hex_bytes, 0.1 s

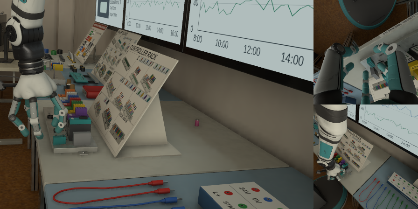R -271 320 943, 16 98 8, 89 -18 41, 69, tips 0 -42 147, 42 -13 147, 25 35 147, -26 35 147, -40 -13 147. Base. Camera 1160, 2 24 97, 100 -9 0

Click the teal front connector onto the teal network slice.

7F681D80E7F17F78219DF8008148007ED8008007F57F180080B7F1800812809800800800800
